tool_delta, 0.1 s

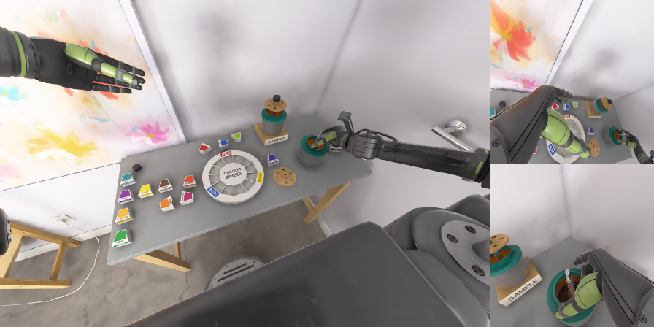R 305 475 492, -51 74 44, 65 -1 76, 66, tips 14 -9 124, 15 100 125, 6 44 65, -10 42 58, -22 41 52. L -230 164 353, 85 48 21, 40 -31 -86, 96, tips 15 12 123, 21 -106 124, 4 -106 125, -13 -107 122, -28 -104 102. Base. Camera 608, 0 80 61, 100 0 0

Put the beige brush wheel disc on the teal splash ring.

R498501462502500498506t501497499i501505499m500500506r500499506l501498505 L500500500 B500500500
